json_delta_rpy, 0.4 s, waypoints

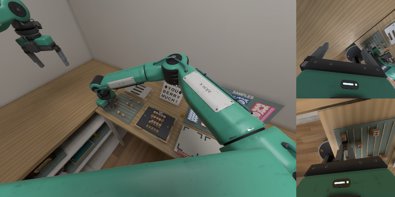R 536 191 25, -1 -1 -100, 81 -59 0, 13. L 644 413 298, 0 0 -100, 0 -100 0, 110. Camera 133 -6 566, 64 -8 -76, -12 -99 0

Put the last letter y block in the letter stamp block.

{"right": {"position": {"x": -0.1, "y": -0.8, "z": 13.8}, "rotation": {"roll": 0.0, "pitch": -0.3, "yaw": 0.0}, "grip": 0.08}, "left": {"position": {"x": -0.2, "y": -0.6, "z": 0.3}, "rotation": {"roll": 0.1, "pitch": -0.1, "yaw": 0.0}}}
